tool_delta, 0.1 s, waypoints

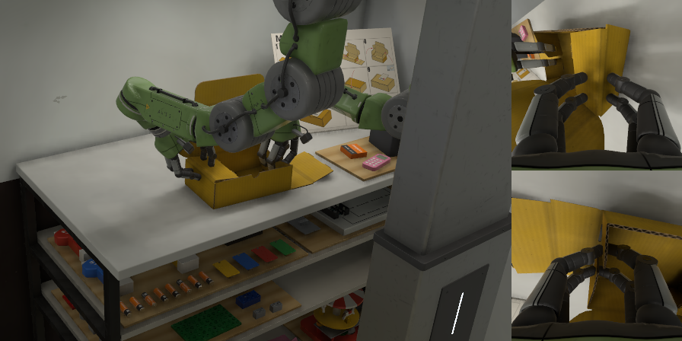R 113 790 1583, -6 100 7, -71 1 -71, 0, tips 18 4 141, 18 17 144, -18 6 141, -18 -8 141. L -77 749 1478, 53 77 35, -65 63 -43, 27, tips 18 22 146, 18 -21 146, -18 -22 146, -18 24 147. Base. Camera 826, 3 45 89, 100 -8 0

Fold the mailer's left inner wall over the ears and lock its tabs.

R501500503500501500500t500513491i500482494m500488494r500513494 L499503507491500500501t500500500i500500500m500500500r500499499 B500500499
